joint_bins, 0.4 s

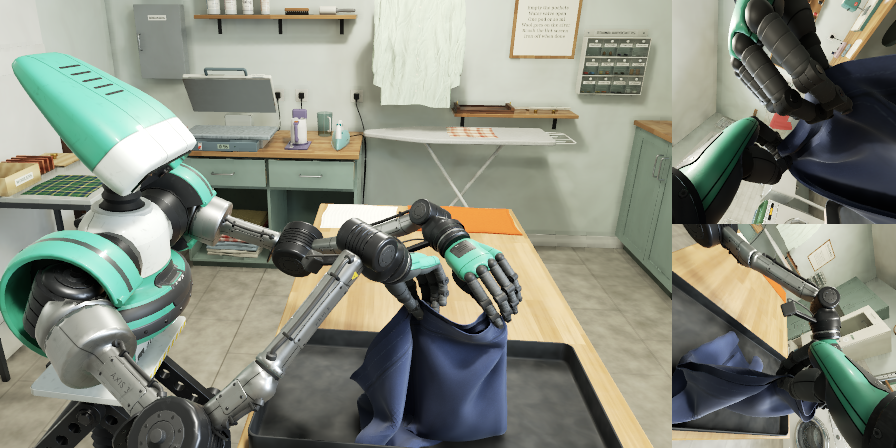R joints 69 39 -35 98 82 -79 -34, 551 -119 422, 34 8 -94, 26 95 18, 0, tips 15 50 123, 22 62 126, 4 60 126, -13 54 122, -28 56 109. L joints 72 -2 -30 58 67 -55 -61, 676 -118 420, 54 -39 -75, -5 87 -49, 0, tips 17 -45 122, 21 -58 127, 4 -53 126, -13 -47 122, -28 -49 109. Torso joints 286. Base. Camera 484 -904 879, -8 93 -37, 100 8 0

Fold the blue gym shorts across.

123 122 119 128 119 132 133 0 128 128 128 128 128 128 128 128 128 128 128 128 128 128 128 122 135 126 131 125 121 133 0 128 128 128 128 128 128 128 128 128 128 128 128 128 128 128 128 128 128 128
